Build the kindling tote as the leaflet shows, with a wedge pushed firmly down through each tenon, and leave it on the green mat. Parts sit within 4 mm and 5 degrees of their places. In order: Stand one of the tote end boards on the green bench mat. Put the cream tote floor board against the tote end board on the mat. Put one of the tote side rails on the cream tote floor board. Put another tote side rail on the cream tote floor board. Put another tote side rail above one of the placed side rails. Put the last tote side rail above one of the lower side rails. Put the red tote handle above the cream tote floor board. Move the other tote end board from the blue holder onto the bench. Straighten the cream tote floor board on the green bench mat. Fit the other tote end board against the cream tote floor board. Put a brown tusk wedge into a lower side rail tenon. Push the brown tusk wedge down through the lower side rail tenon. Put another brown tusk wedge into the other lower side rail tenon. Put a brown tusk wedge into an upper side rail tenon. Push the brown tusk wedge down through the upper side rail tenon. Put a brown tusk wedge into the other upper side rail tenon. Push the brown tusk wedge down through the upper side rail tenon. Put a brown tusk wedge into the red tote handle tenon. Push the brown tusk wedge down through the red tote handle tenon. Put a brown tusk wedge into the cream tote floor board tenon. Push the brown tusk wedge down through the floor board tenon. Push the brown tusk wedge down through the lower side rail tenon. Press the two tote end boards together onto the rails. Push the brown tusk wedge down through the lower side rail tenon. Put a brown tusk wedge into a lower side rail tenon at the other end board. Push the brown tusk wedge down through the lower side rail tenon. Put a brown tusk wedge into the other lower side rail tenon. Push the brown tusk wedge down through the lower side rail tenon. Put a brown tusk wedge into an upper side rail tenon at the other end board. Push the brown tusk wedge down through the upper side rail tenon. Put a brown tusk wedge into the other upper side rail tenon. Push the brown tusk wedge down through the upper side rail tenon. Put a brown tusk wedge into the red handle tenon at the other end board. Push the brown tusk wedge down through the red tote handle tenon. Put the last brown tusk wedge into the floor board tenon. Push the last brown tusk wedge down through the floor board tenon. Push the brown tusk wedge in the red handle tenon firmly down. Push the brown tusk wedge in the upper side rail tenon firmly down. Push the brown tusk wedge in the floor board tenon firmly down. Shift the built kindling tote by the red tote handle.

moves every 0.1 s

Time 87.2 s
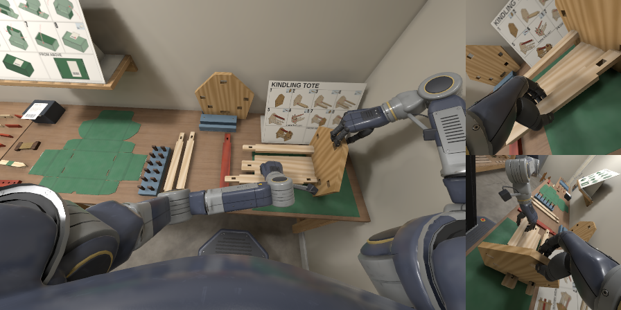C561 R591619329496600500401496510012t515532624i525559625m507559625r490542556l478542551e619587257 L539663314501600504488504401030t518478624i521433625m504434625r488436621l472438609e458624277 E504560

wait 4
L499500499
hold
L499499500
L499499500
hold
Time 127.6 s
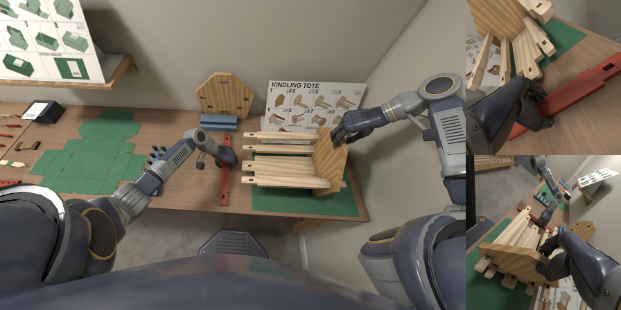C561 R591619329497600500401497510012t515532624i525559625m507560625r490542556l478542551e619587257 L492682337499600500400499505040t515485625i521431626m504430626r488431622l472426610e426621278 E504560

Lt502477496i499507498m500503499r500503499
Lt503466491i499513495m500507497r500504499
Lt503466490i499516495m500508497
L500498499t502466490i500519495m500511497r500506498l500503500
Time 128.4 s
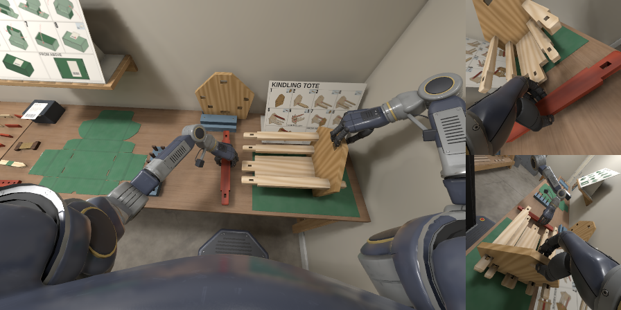C561 R591619329497600500401497510012t515532624i525559625m507560625r490542556l478542551e619587257 L492676337499600500400499504036t516482625i522431626m504431625r487431622l473435610e424620278 E504560

L505457499500496500500e494496503
L507451499500495500500e494494506
L508448499500493500500e495493510
L509448499500492500500e496492513
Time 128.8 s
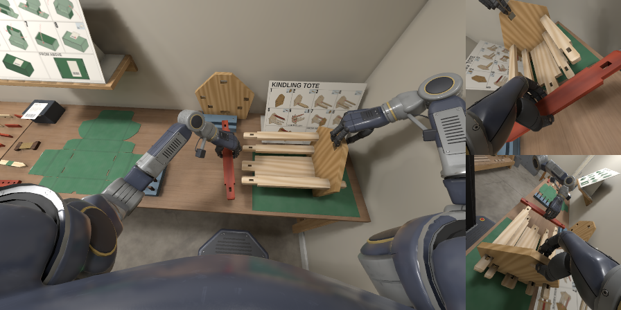C561 R591619329497600500401497510012t515532624i525559625m507560625r490542556l478542551e619587257 L495652337500600501400500494036t516482625i522431626m504431625r488431622l473435610e421618280 E504560

L510450499500492500500e498490515
L513458498500490499500e500491514
L516470498500487499500
L518481498500484500500t500466489
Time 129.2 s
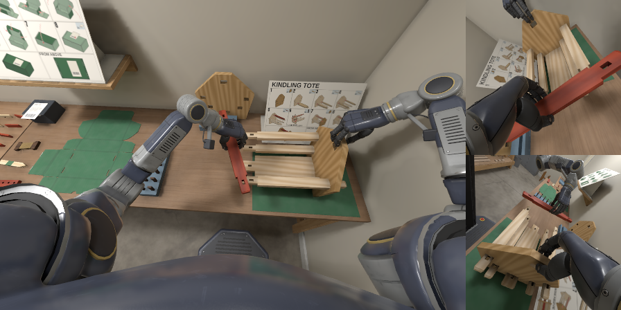C561 R591619329497600500401497510012t515532624i525559625m507560625r490542556l478542551e619587257 L501636336500600501403500476036t516482625i522431626m504431625r488431622l473435610e421615286 E504560

L520488498500483500500
L522492497500482499500
L522492497500481499500
L522492497500481499500
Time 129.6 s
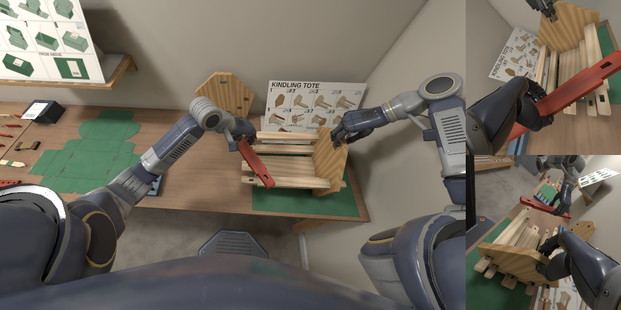C561 R591619329497600500401497510012t515532624i525559625m507560625r490542556l478542551e619587257 L510632336501600501413501450036t516481624i522431626m504431626r488431622l473435610e427616288 E504560

L521492498500482499500
L521492498501482500500
L521492498501481500500
L522492497500481499500
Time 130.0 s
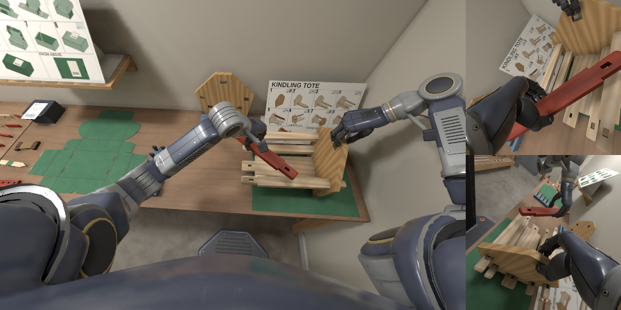C561 R591619329497600500401497510012t515532624i525559625m507560625r490542556l478542551e619587257 L520629335501600501431502427036t516481624i522431626m504431626r488431622l473435610e435615292 E504560

L521492497500482499500
L521492498501482500500
L521493498501481500500
L521495497500481499500
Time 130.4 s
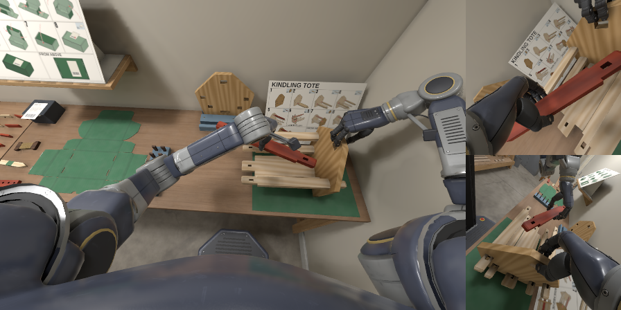C561 R591619329497600500401497510012t515532624i525559625m507560625r490542556l478542551e619587257 L529626334501600502455503411036t516481624i522431626m504431626r488431622l473435610e446613297 E504560

L521496497500482499500t499467490m501511496e528489511
L521497498500482500500
L520498498500482500500
L516498498501486500500
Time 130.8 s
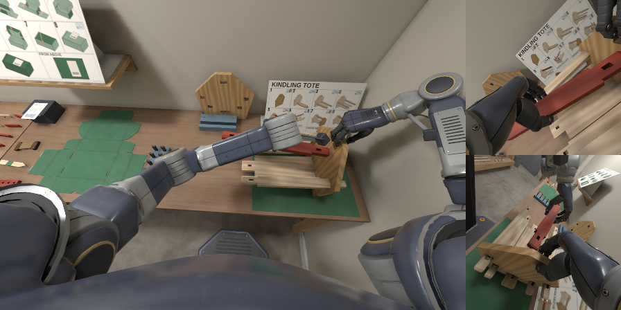C561 R591619329497600500401497510012t515532624i525559625m507560625r490542556l478542551e619587257 L538625333501600503481503402036t515482624i522431626m505431626r488431622l473435610e459608300 E504560

L511497498501491500500
L506498499500494499500
hold
L499499500500500500500
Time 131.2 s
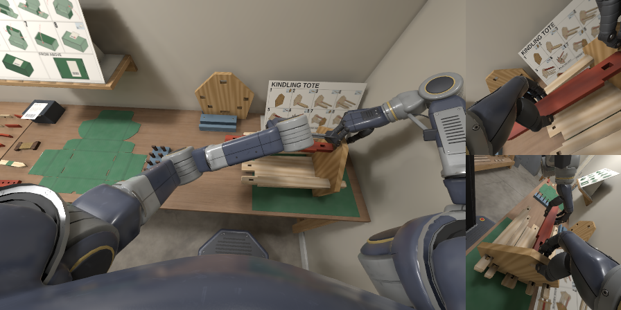C561 R591619329497600500401497510012t515532624i525559625m507560625r490542556l478542551e619587257 L541625333502600503488503401036t515482624i522431626m505431626r488431622l473435610e465606300 E504560

hold
hold
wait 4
Lt504467490i499515496
hold
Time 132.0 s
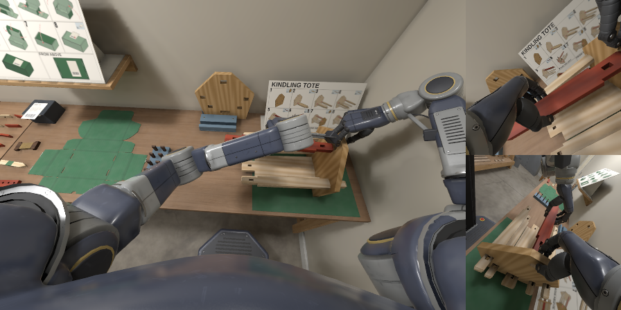C561 R591619329497600500401497510012t515532624i525559625m507560625r490542556l478542551e619587257 L541625333501600503488503401036t515482624i522431626m505431626r488431622l473435610e465606300 E504560

L499499499
Lt501467490
L499500500t499467490m500510496
Lt498467490i499513496
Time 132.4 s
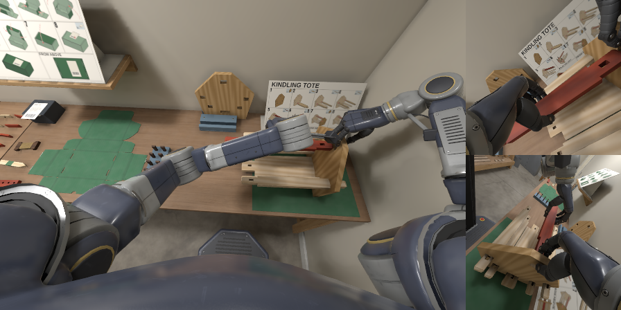C561 R591619329497600500401497510012t515532624i525559625m507560625r490542556l478542551e619587257 L540625333501600503488503401036t517481624i521430626m505431625r488432622l473435610e464606300 E504560

hold
hold
hold
L500498500499500500500
